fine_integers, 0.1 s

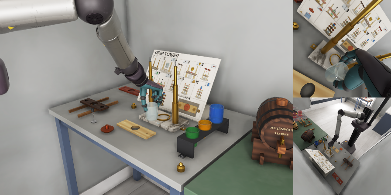R 675 -16 100, 2 -8 -100, 100 10 1, 49, tips 15 11 125, 24 75 125, 6 75 125, -10 43 56, -22 42 51. Base. Camera 26 -796 526, 58 73 -36, 77 -64 -4
67544,-1569,10016,20610,22732,-713,4868,1532,1121,12452,2373,7471,12544,612,7508,12500,-996,4307,5558,-2192,4165,5070,0,0,0

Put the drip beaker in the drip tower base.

67795,-1323,9981,20617,22695,-676,3378,1632,3461,12114,2242,6279,12332,586,6397,12201,-1009,4333,5547,-2154,4165,5063,0,0,1
